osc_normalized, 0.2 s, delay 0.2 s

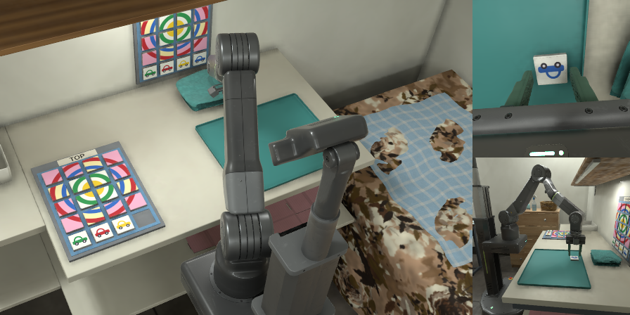R 582 -264 40, 0 0 -100, 100 3 0, 53. Base. Camera -678 526 1473, 57 -37 -74, -47 -88 7

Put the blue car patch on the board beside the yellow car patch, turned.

[0.000, 0.003, -0.040, 0.000, 0.000, 0.000, -0.07, 0.000, 0.000, 0.000]
